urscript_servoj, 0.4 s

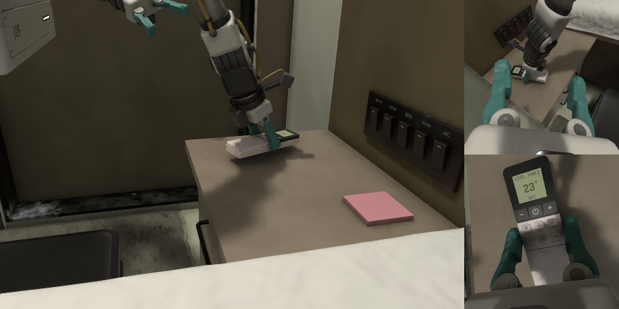R joints -29 74 1 76 -46 7 -126, 539 75 41, 41 14 -90, 33 -95 0, 49. L joints 84 43 44 143 71 44 -11, 364 177 266, 58 -75 -33, -81 -46 -37, 72. Torso joints 429. Camera 288 -645 334, 23 89 -40, 97 -24 1
servoj([-0.4987, 1.2829, 0.0224, 1.3243, -0.8059, 0.1293, -2.1936]) # right
rq_move(80) # right
servoj([1.4617, 0.7543, 0.7651, 2.4872, 1.2427, 0.7738, -0.1896]) # left
rq_move(0) # left
set_torso([0.429])

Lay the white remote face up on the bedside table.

servoj([-0.5110, 1.3615, 0.0130, 1.2475, -0.8070, 0.1211, -2.1832]) # right
rq_move(97) # right
servoj([1.4614, 0.7555, 0.7645, 2.4867, 1.2418, 0.7743, -0.1898]) # left
